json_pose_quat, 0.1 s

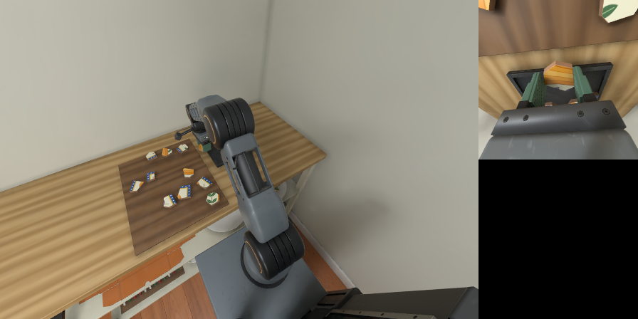R 593 -20 65, 0 1 -100, 100 9 0, 48. Base. Camera 6 128 646, 56 -33 -76, -51 -86 0
{"arm": {"position": [0.593, -0.020, 0.065], "rotation": [0.002, -0.673, -0.740, -0.002], "gripper": 0.048}, "base": [0.000, 0.000, 0.000]}

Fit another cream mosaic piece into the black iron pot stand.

{"arm": {"position": [0.591, -0.081, 0.064], "rotation": [0.001, -0.743, -0.669, 0.000], "gripper": 0.045}}
